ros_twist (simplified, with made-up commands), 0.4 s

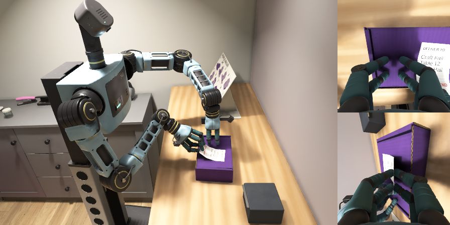R 437 12 952, 78 -4 -62, -62 4 -78, 0, tips 18 -5 129, 19 6 130, -19 4 130, -19 -6 129. L 485 92 931, 4 -1 -100, 1 -100 1, 20, tips 19 19 130, 19 -18 129, -19 -17 129, -19 18 129. Base. Camera 526 -848 1643, -21 84 -51, 98 19 -9

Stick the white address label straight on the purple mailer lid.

right_twist: {linear: {x: 0.020, y: 0.001, z: 0.062}, angular: {x: -0.01, y: -0.46, z: 0.15}}
right_gripper: {position: 0.000}
right_thumb: {thumb_x: 0.000, thumb_y: 0.000, thumb_z: 0.000}
right_index: {index_x: 0.000, index_y: 0.000, index_z: 0.000}
right_middle: {middle_x: 0.000, middle_y: 0.000, middle_z: 0.000}
right_ring: {ring_x: 0.000, ring_y: 0.000, ring_z: 0.000}
left_twist: {linear: {x: 0.000, y: 0.000, z: 0.000}, angular: {x: 0.00, y: 0.00, z: 0.00}}
left_gripper: {position: 0.028}
left_thumb: {thumb_x: 0.000, thumb_y: 0.000, thumb_z: 0.000}
left_index: {index_x: 0.000, index_y: 0.000, index_z: 0.000}
left_middle: {middle_x: 0.000, middle_y: 0.000, middle_z: 0.000}
left_ring: {ring_x: 0.000, ring_y: 0.000, ring_z: 0.000}
cmd_vel: {linear: {x: 0.000, y: 0.000}, angular: {z: 0.000}}
